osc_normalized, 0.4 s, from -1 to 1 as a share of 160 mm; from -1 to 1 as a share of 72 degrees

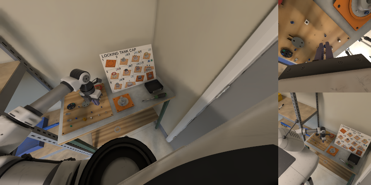R 666 82 879, 0 0 -100, -61 -79 0, 8. Base. Camera 240 -32 1389, 59 -27 -76, -41 -91 0

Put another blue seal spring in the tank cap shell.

[0.047, -0.549, 0.000, -0.003, 0.004, -0.010, 1.00, 0.000, 0.000, 0.000]
